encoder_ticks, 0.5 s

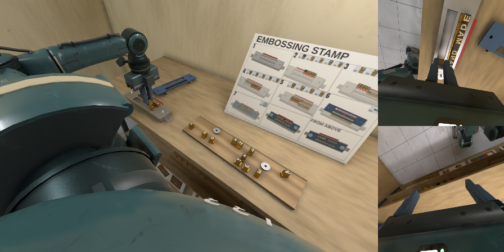R joints 40 112 -14 123 -60 103 -154, 260 -404 257, 0 0 -100, 0 100 0, 110. L joints 100 107 -100 108 87 -91 -79, 282 540 68, 0 -1 -100, 99 16 0, 13. Torso joints 334. Base. Head 49 47. Camera 81 61 442, 45 52 -73, 76 -65 0
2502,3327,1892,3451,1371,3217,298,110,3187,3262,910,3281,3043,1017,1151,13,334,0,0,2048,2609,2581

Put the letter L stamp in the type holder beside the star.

2502,3327,1892,3450,1371,3217,298,110,3180,3262,903,3275,3038,1032,1144,0,334,0,0,2048,2609,2581
